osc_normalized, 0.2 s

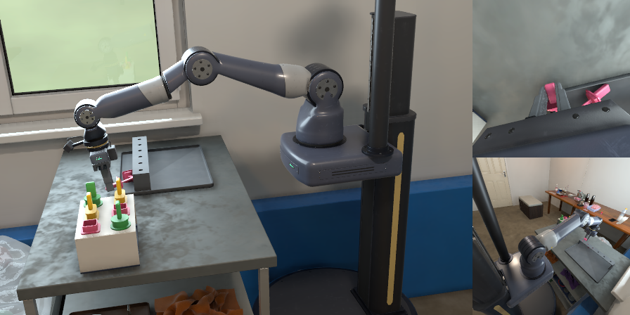R 703 2 34, -15 1 -99, -1 -100 -1, 19. Base. Camera 619 1528 683, -18 -91 -36, -98 21 -4

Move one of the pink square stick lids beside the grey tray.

[0.035, 0.000, 0.021, -0.008, -0.034, 0.123, 1.00, 0.000, 0.000, 0.000]
